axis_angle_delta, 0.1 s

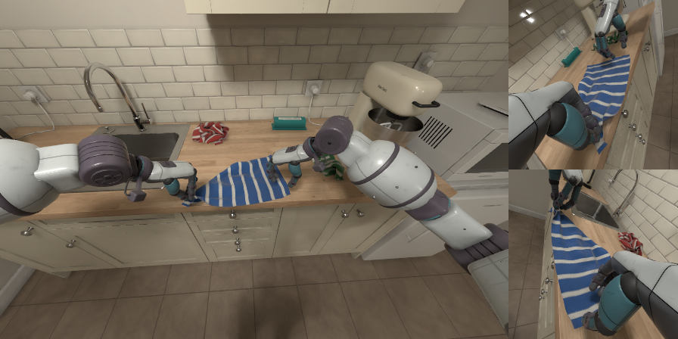R 606 -148 971, -2 -1 -100, 59 80 -2, 45, tips 21 25 153, 30 90 155, 6 90 155. L 551 182 991, 1 0 -100, -71 70 -1, 0, tips 20 -49 154, 30 -60 154, 5 -63 154. Base. Head -5 45. Camera 195 -7 1449, 70 -6 -71, -9 -100 0

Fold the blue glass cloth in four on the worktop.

right position: 0.0 0.4 -1.0; rotation: 0.03 0.31 0.95 1.6; gripper: 4.4; thumb: 0.1 0.1 0.0; index: -0.1 0.0 0.0; middle: 0.0 0.0 0.0
left position: 0.0 0.0 0.0; thumb: 0.6 -3.6 -1.7; index: -0.2 2.2 -1.1; middle: 0.1 1.1 -0.5
base: 0.0 0.0 0.0
